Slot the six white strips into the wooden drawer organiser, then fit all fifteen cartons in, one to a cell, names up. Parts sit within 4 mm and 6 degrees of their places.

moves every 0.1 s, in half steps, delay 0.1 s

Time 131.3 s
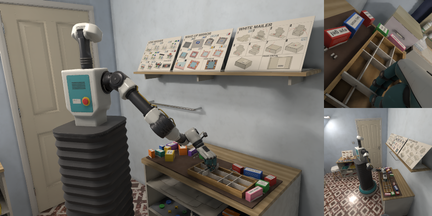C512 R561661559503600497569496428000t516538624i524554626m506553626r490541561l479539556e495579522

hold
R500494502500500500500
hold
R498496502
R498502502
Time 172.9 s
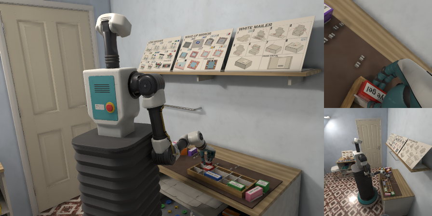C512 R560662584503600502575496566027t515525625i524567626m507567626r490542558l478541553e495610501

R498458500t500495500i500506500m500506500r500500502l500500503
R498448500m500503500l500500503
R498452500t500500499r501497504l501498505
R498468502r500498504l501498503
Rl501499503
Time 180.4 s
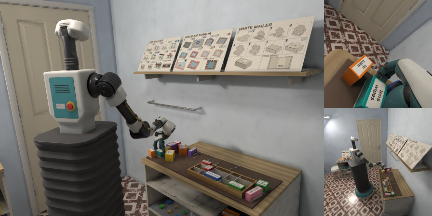C512 R485664642500600500435500576060t515508624i524584625m507584625r490540566l478539560e462597561

Rt501506500i500497500m500499500r500500499l500500499
R498492498t501509500i500496500m500498500r500500497l501500497
R501466496m500497500
R503438490t500508500i499495500m500496500r500500497
R521416469r500500497l500500498
R537418443502500500500l500500498
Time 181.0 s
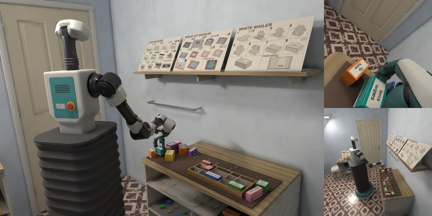C512 R486655641500600500435500576059t515509624i524584625m507584625r490540562l479539556e463598557

R557438418r500500497l500500498
R565462405502500500500l501501498
R572484398502500498500
R572492398504500499500r500501498l500501498
R572496398
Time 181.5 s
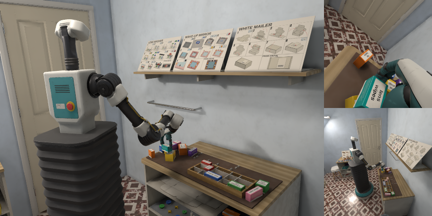C512 R502647619501600503435499576059t515509624i523583625m507584626r490540559l479540553e480595533

R572496400504498501500
R572498400r499501499l500501499
R572498398504498501500
R572498398
R572498398502500498500
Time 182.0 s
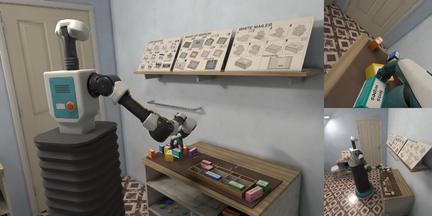C512 R519647595501600506434496575059t515509624i523583625m507584626r490541557l478542552e496579511

R574498398502500498500
R572500400504500499500
R569506403
R564514411502500500500
R549526433502500500500
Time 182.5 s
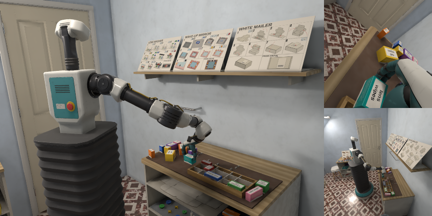C512 R537649570502600509434495575059t515509624i523583625m507584626r490541557l478542552e504563503

R529534454
R511528479
R501512492
hold
hold
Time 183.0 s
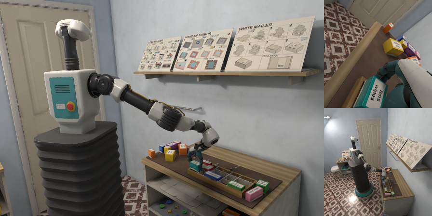C512 R540654565502600509434494575059t515509624i523583625m507584626r490541557l478542552e502567505

hold
hold
hold
R497494504
hold
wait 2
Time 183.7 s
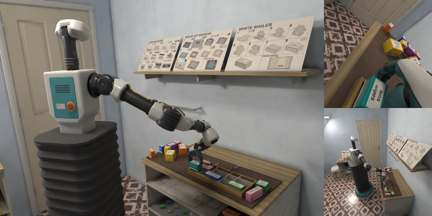C512 R540654566502600509434495575059t515509624i523583625m507584626r490541557l478542552e502567505

hold
R496498501500502498500
R494500501503502496500
R494502501
R496504499
R496504497
R499502496
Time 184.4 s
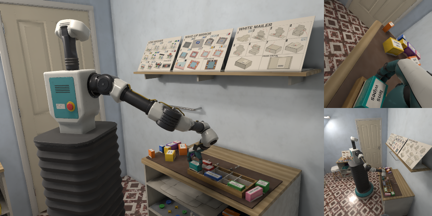C512 R540656566504599510435495576059t515509624i523583625m507584626r490541557l478542552e502567504

R500502500496500499500
R499506504492500501500
R499508508490500502500
R497508506490500502500
R499508504492500501500
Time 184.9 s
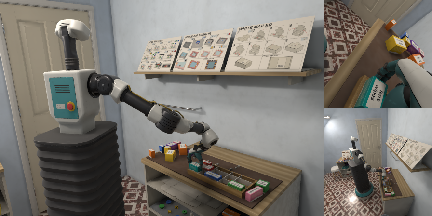C512 R540658566502600505435498576059t515509624i523583625m507584626r490541557l478542552e501571507

R497508504492500501500
R497510504
R498510502
R498510500
R498508500
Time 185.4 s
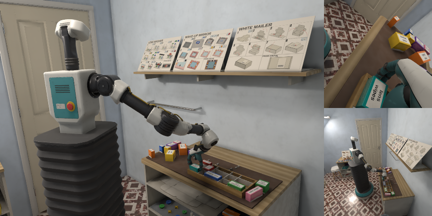C512 R540661566501600501435500576059t515509624i523583625m507584626r490541557l478542552e499575511

R496504501
hold
hold
hold
Rt499506500i500496500r500501500
R498494500t500502500i500499500m500499500
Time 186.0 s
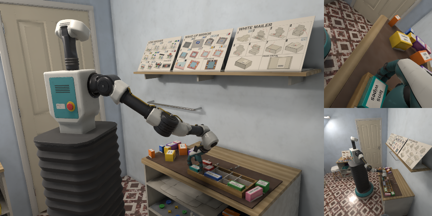C512 R540662567502600501435500576059t514509624i524583625m507584626r490542557l478542552e499575512

R498492500t500499500i500501500m500501500r500499500
R498488502500502500500t501497500i500503500m500503500r500499500
R493468509500506500500t500495500i500505500m500505500
R485448522500510500500t500494500i500506500m500506500r500500503l500498502
R464448549500522500500t500496500r500499504l500498503
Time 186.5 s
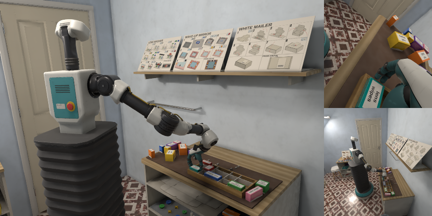C512 R539657568502600501437500578069t514504624i524589625m507589626r490541558l478541552e500571508

R448466573500534500500t501495500i500505500m500505500l501497504
R438486590500542502500t501491500i500509500m500509500l501499505
R437494596500544502500r500500502
R437498596500546502500t500495500r500500502l500501503
R439496594500546500500i500502500r500500502
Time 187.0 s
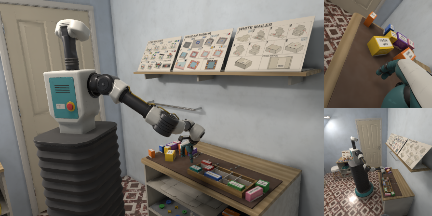C512 R527654587501600499464501593090t515494624i524599625m507599626r490540563l479539558e496576504

R439496594502546500500r500500502
R439496594502546500500r500500502
R439496594502544500500r500500502
R439496594500544500500
R442498590500544500500
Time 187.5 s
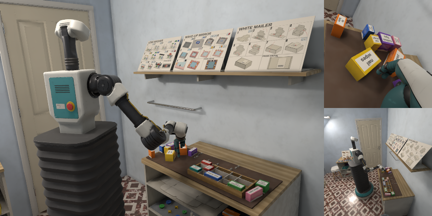C512 R512653612499600500503500600091t515494624i524600625m507599626r490540566l478539559e479595515

R447500585500542498500
R455508570500534498500
R465512555500526498500
R479510531500514500500
R490502513500506500500
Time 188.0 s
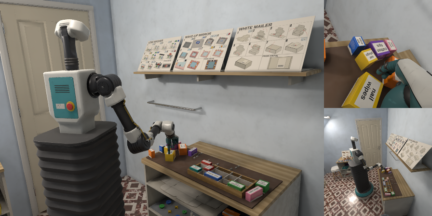C512 R504655625499600500525500597091t515494624i524600625m507599626r490540566l478539559e461605531

hold
hold
hold
hold
R498510502
R498522502500500498500
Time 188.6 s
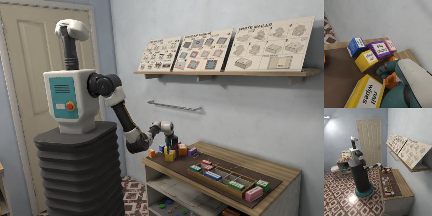C512 R504655625500600500525500597091t515494624i524600625m507599626r490540566l478539559e461605532

R498530502
R498526500t500505500i500495500m500496500
R498516500
R498508500t500504500i500495500m500496500
Rt500504500i500495500m500496500
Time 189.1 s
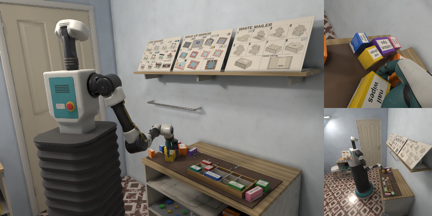C512 R504661625500600500525500597082t515498625i524595625m507596626r490540566l478539559e459606533

Rt500504500i500495500m500495500
Rt500504500i500495500
Rt500499500i500501500m500495500
Rt500502500i500499500m500499500
R498494500t500507501i500497501m500498500r500500499l500500499
R498474500t500511501i500495501m500498500r500500497l501500497
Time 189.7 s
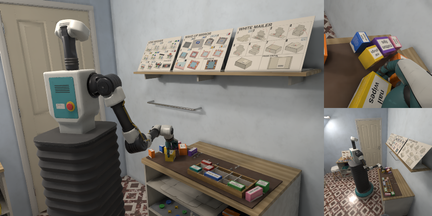C512 R504662626500600500525500597076t515500624i524591626m507591626r490540566l478539559e459606533

R498450500i500496500m500497499
R498426500t500508500i499495500m500496499r500500497
R498420500r500500497l501500498
R498426500l500500498
R498440500r500500497l500500498
